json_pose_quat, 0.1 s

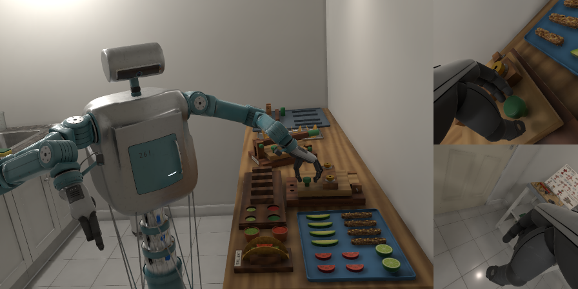R 563 -375 275, 3 16 -99, 97 -25 -1, 29, tips 15 17 124, 15 77 125, 6 43 74. L 433 480 94, 0 2 -100, -70 -71 -1, 42, tips 15 -18 124, 24 -75 125, 6 -75 125. Base. Camera 1396 -576 734, -79 53 -31, 58 80 -11
{"right": {"position": [0.563, -0.375, 0.275], "rotation": [0.054, -0.788, -0.610, -0.063], "gripper": 0.029, "thumb": [0.015, 0.017, 0.124], "index": [0.015, 0.077, 0.125], "middle": [0.006, 0.043, 0.074]}, "left": {"position": [0.433, 0.480, 0.094], "rotation": [0.007, -0.926, 0.378, 0.005], "gripper": 0.042, "thumb": [0.015, -0.018, 0.124], "index": [0.024, -0.075, 0.125], "middle": [0.006, -0.075, 0.125]}, "base": [0.000, 0.000, 0.000]}

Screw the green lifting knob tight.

{"right": {"gripper": 0.028}, "left": {"position": [0.433, 0.480, 0.105], "thumb": [0.015, -0.019, 0.124]}}
